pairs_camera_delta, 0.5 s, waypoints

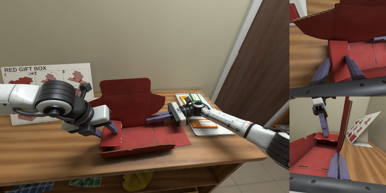R 20 117 542, -98 22 -2, -14 -56 81, 3. L -152 149 442, 14 56 82, 97 -24 0, 54. Base. Camera 451, 0 -82 -57

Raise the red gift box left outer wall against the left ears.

R: position x=-1 y=+2 z=+1 rotation rx=+0.2 ry=+0.0 rz=-0.1 grip=-2 | L: position x=+1 y=+25 z=+9 rotation rx=+11.5 ry=-7.7 rz=+9.1 grip=-15 | base forward=+0 left=+0 turn_left=+0.0
